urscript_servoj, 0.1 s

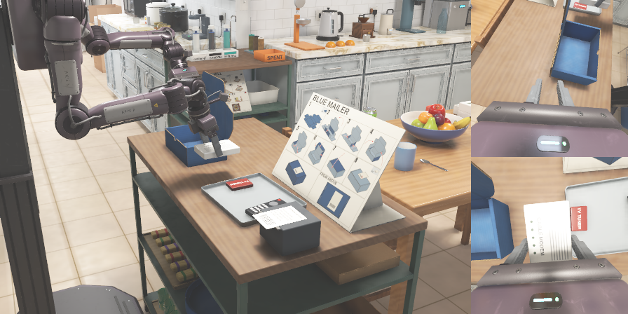R joints -5 0 9 107 -33 -83 24, 477 -238 972, 31 0 -95, 1 -100 0, 84. L joints 41 31 -23 55 -84 -11 6, 581 201 1020, 12 -65 -75, -98 -19 0, 30. Torso joints 921. Base. Camera -98 -1612 1545, 40 84 -38, 90 -43 -1
servoj([-0.0925, 0.0067, 0.1487, 1.8662, -0.5773, -1.4433, 0.4254]) # right
rq_move(59) # right
servoj([0.7211, 0.5454, -0.3955, 0.9562, -1.4647, -0.1886, 0.1013]) # left
rq_move(184) # left
set_torso([0.921])
set_base([0.000, 0.000, 0.0000])

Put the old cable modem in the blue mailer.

servoj([-0.0908, 0.0792, -0.0590, 1.8815, -0.4736, -1.4597, 0.5507]) # right
rq_move(77) # right
servoj([0.7217, 0.5450, -0.3959, 0.9548, -1.4642, -0.1886, 0.1005]) # left
set_base([0.000, 0.000, 0.0004])
